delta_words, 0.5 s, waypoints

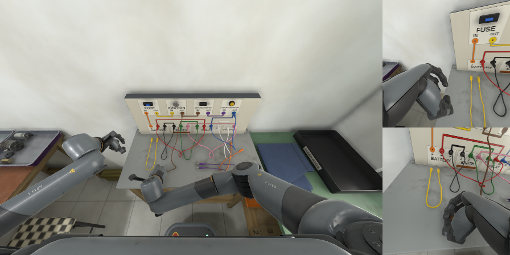R -204 697 257, -42 91 4, 39 14 91, 0, tips 16 39 107, 24 51 109, 6 44 67, -13 41 60. L -329 532 342, 36 92 13, 57 -11 -82, 10, tips 17 -28 108, 26 -65 109, 6 -44 75, -13 -40 67. Base. Head 0 49. Camera 699, 0 75 66, 100 0 0

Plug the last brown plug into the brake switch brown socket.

R right 0 tipaway 0t500496500i500503500m500500500r500500500 L right 0 open 1t500500500i500500500m500500499r500500500 B500500500 E501500
